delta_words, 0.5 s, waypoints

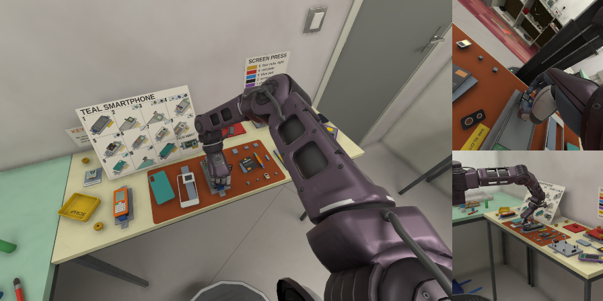R -10 550 350, 0 100 0, 36 0 -93, 9, tips 15 24 91, 15 53 92, 5 37 57, -8 35 50, -18 34 46. Base. Head -20 49. Camera 583, 0 75 66, 100 0 0

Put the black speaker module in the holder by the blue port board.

R down 4 cw 1 close 4t500502499i501496498m500500500r500500500l500500500 B500500500
